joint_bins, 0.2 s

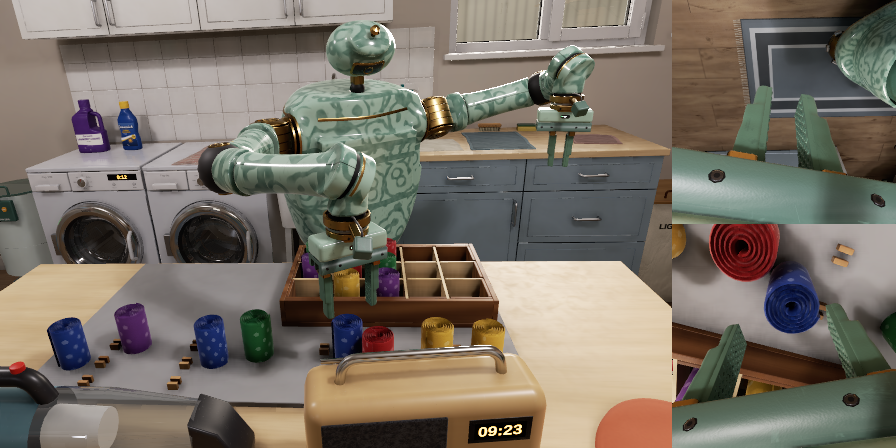R joints 104 38 -87 68 -129 118 -11, 616 -303 116, 0 0 -100, 2 -100 0, 64. L joints 131 70 -100 112 153 -128 45, 433 340 213, 0 -1 -100, -69 -72 0, 20. Torso joints 277. Base. Camera 1189 -576 504, -85 38 -37, 42 91 -4

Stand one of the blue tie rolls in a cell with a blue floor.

125 129 128 125 128 125 126 149 128 128 128 128 128 128 128 47 128 128 128 128
